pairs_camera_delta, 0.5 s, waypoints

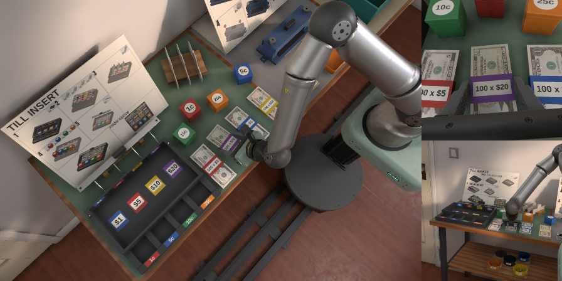R 67 10 1080, -54 -14 83, 60 -75 27, 66. Base. Camera 1038, 1 -33 -94

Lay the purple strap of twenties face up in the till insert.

position x=-8 y=-15 z=-55 rotation rx=+0.0 ry=+0.1 rz=+0.2 grip=-2 | base forward=+0 left=+0 turn_left=+0.0
